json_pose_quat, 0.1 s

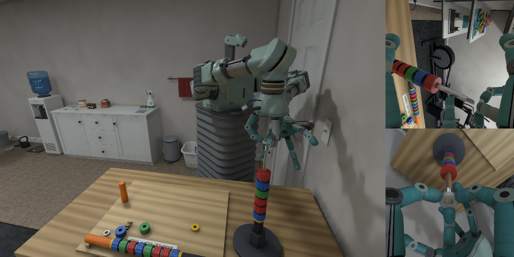R 613 -327 420, 0 0 -100, -87 49 0, 21, tips 0 -20 131, 15 8 132, -16 8 132. L 643 -248 371, 70 -50 -50, 64 15 75, 142, tips 0 82 147, 71 -41 147, -71 -41 147. Base. Camera 968 -763 671, -82 44 -35, 48 87 -4
{"right": {"position": [0.613, -0.327, 0.420], "rotation": [0.001, 0.503, -0.864, -0.002], "gripper": 0.021, "thumb": [0.000, -0.020, 0.131], "index": [0.015, 0.008, 0.132], "middle": [-0.016, 0.008, 0.132]}, "left": {"position": [0.643, -0.248, 0.371], "rotation": [0.488, 0.641, 0.582, 0.106], "gripper": 0.142, "thumb": [0.000, 0.082, 0.147], "index": [0.071, -0.041, 0.147], "middle": [-0.071, -0.041, 0.147]}, "base": [0.000, 0.000, 0.000]}

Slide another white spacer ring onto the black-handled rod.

{"right": {"position": [0.614, -0.324, 0.409], "gripper": 0.006, "thumb": [0.000, -0.019, 0.131], "index": [0.010, 0.007, 0.129], "middle": [-0.010, 0.006, 0.129]}, "left": {"position": [0.644, -0.246, 0.371], "rotation": [0.488, 0.641, 0.583, 0.106]}}
